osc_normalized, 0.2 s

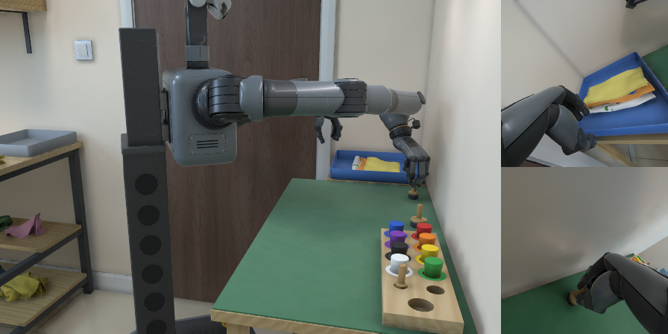R 666 -157 816, 0 0 -100, 7 -100 0, 5, tips 16 35 124, 24 57 125, 6 55 124, -13 41 60. L 571 244 876, 17 -1 -99, -99 4 -17, 37, tips 17 -20 124, 26 -73 125, 6 -73 125, -15 -73 121. Base. Camera -157 -1297 1220, 26 93 -26, 96 -27 -1

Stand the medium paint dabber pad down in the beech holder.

[-0.006, -0.001, 0.065, 0.000, 0.000, 0.000, 1.00, 0.000, 0.000, 0.000, 0.000, 0.000, 0.000, 0.000, 0.000, 0.000, 0.000, 0.000, 0.000, 0.000, 0.000, 0.000, 0.000, 0.000, 0.000, 0.23, 0.000, 0.000, 0.000, 0.000, 0.000, 0.000, 0.000, 0.000, 0.000, 0.000, 0.000, 0.000, 0.000, 0.000, 0.000]
